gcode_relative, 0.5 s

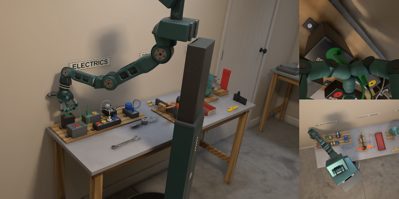R 609 79 914, -4 -31 -95, -12 -94 32, 1, tips 0 -6 133, 9 5 138, -9 5 137. Base. Camera -432 1453 1773, 33 -85 -41, -91 -39 9

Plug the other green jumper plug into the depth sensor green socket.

G91 G1 X1.3 Y10.4 Z2.2 A8.3 B-1.2 C0.1 S0.0
